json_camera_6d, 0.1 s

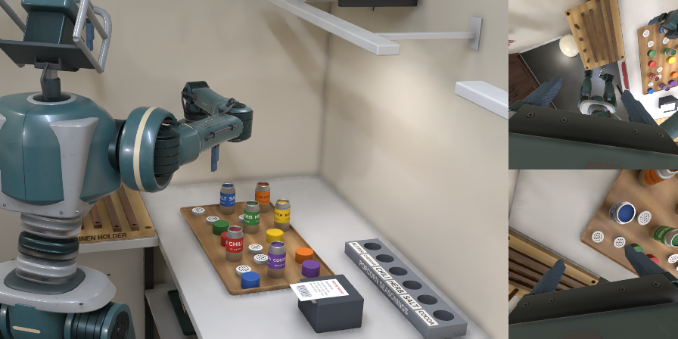R -169 -19 2251, -4 94 34, 90 18 -38, 110. L -477 -320 2005, -4 94 35, 97 12 -20, 110. Base. Camera 933, 4 -94 -35
{"right": {"position": [-0.169, -0.019, 2.251], "rotation": [0.423, -0.291, 0.858, 0.905, 0.182, -0.384], "gripper": 0.110}, "left": {"position": [-0.477, -0.320, 2.005], "rotation": [0.232, -0.331, 0.915, 0.972, 0.116, -0.205], "gripper": 0.110}, "base": [0.000, 0.000, 0.000]}

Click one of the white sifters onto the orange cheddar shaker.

{"right": {"position": [-0.169, -0.015, 2.253], "rotation": [0.432, -0.301, 0.851, 0.901, 0.181, -0.393], "gripper": 0.070}, "left": {"position": [-0.477, -0.320, 2.005], "rotation": [0.232, -0.331, 0.915, 0.972, 0.116, -0.205], "gripper": 0.110}, "base": [0.000, 0.000, 0.000]}
